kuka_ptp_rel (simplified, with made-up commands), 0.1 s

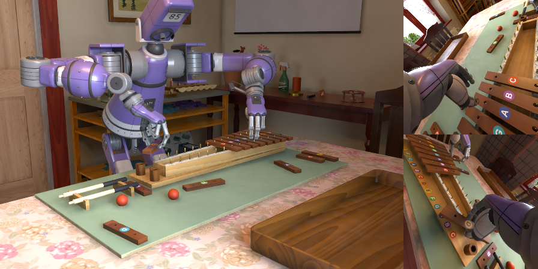R joints 123 72 -97 124 81 -48 9, 466 -189 115, 0 0 -100, 70 71 0, 23, tips 15 28 124, 24 67 125, 6 66 125, -10 43 56. L joints 127 59 -101 114 69 -50 34, 536 163 115, -1 0 -100, -87 49 0, 36, tips 15 -21 125, 24 -72 125, 6 -72 125, -10 -40 66. Torso joints 330. Base. Camera 1626 -759 448, -82 53 -23, 54 84 0

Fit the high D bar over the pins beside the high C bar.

R: PTP_REL {A1 -0.19, A2 -3.37, A3 0.73, A4 -1.15, A5 1.86, A6 -0.49, A7 -2.68}
R: GRIP(8.5)
L: PTP_REL {A1 -0.64, A2 0.25, A3 0.27, A4 -0.49, A5 -2.05, A6 -0.93, A7 3.83}
L: GRIP(36.0)
